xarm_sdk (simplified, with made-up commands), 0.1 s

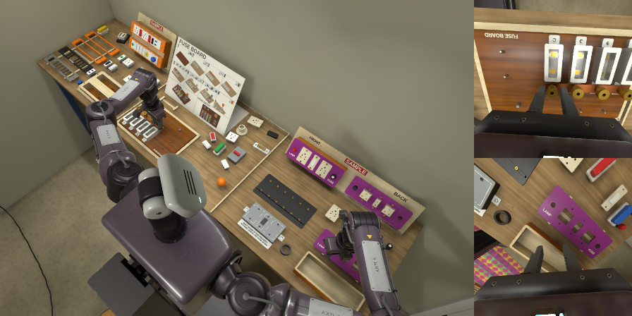R 423 -337 133, 0 0 -100, 71 -71 0, 37. L 434 614 60, 0 1 -100, 6 100 1, 29. Base. Camera -50 -287 1270, 41 35 -85, 65 -76 0
right.set_servo_cartesian([423.2, -336.5, 133.0, -179.9, -0.2, 45.0])
right.set_gripper_position(290)
left.set_servo_cartesian([433.5, 614.4, 60.0, 179.7, -0.2, 176.5])
left.set_gripper_position(222)
base.move(0.0, 0.0, 0.0)

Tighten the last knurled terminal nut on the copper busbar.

right.set_servo_cartesian([423.2, -336.8, 133.0, -179.9, -0.2, 45.0])
left.set_servo_cartesian([433.5, 614.4, 60.2, 179.7, -0.3, 206.2])
base.move(0.0, -0.2, 0.0)
